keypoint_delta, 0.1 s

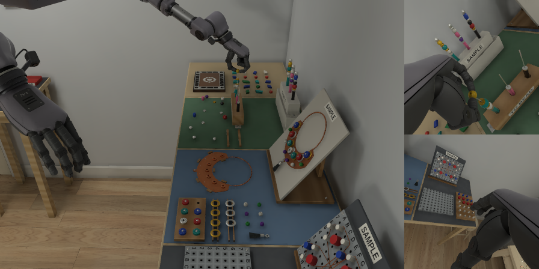R -275 403 551, 0 100 0, 87 0 -49, 96, tips 15 -12 123, 26 105 124, 5 106 125, -16 106 122, -40 102 103. L 143 619 1399, 3 100 -2, -94 3 33, 4, tips 16 -32 108, 22 -57 110, 5 -44 67, -12 -41 59, -27 -39 54. Base. Camera 777, -1 55 83, 100 1 0

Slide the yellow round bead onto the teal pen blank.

R500500500 L500508501504500499496500502t501498499i500503499m500500500r500500500l500500500
